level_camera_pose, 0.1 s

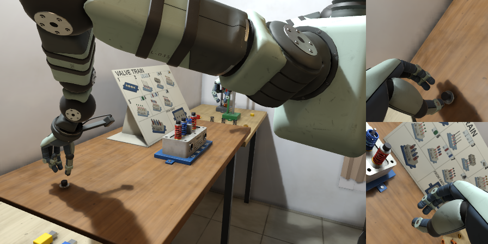R 158 194 1016, 0 100 0, -95 0 32, 15, tips 12 26 105, 20 53 105, 6 53 105, -9 34 55. L -291 298 595, 0 100 0, 86 0 -51, 25, tips 12 -20 105, 20 -58 105, 5 -58 105, -8 -34 56. Base. Camera 350, 1 27 96, 100 -3 0
R539549504500600500405500532015t500500500i500500500m500500500r500500500 L427574399500600500586500449025t500500500i500500500m500500500r500500500 B500500500

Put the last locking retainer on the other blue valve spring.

L427579398500600500586500449025
